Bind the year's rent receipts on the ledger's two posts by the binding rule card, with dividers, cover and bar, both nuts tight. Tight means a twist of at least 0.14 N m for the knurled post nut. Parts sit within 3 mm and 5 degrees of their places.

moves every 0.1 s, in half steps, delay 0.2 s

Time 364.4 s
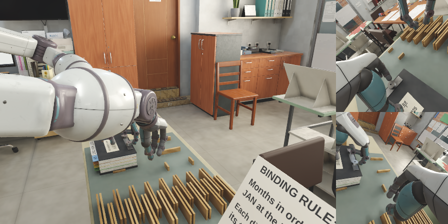C521 R485605433496600507546496589014t521541653i533575654m509575654e428520308 L452618480497600499400497496045t523488653i522399654m509446592e344531554

Lt499501499
hold
L499500499t498500500
L494500500
L487498499
L484498488
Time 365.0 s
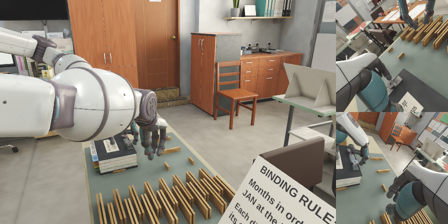C521 R485605433496600507546496589014t521541653i533575654m509575654e428520308 L452618480497600499400497496047t522488653i522396655m509446593e344531554

L482500475
L475500474i500502500e501498499
L470500483i500504500
L467500497i500506500
L465504508500500503500
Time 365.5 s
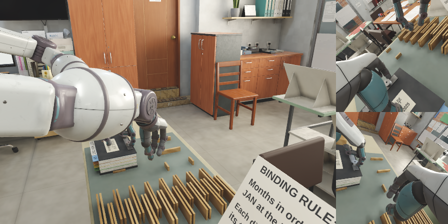C521 R485605433496600507546496589014t521541653i533575654m509575654e428520309 L448618476497600499400497496049t521488653i521392654m509446593e343531554

L471502522i499507500
L481500532
L496500537
L508502535i499499500
L519500526i500497500
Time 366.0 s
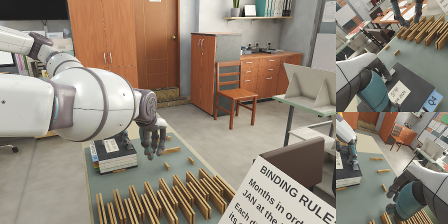C521 R485605433496600507545496589014t521541653i533575654m509575654e428519309 L441617478496600500400496497046t521488653i521399654m509446593e338527556

L528500517i500496500
L533500503i501496500
L534502490i501495500
L526502478i501495500
L519500468i501495500
